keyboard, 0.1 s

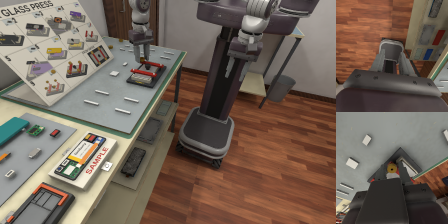R -100 349 737, -1 100 0, 81 1 59, 36. L 265 304 546, 0 100 1, -90 -1 43, 40. Base. Camera 1253, 4 68 73, 100 -6 0

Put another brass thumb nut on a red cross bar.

R> q13
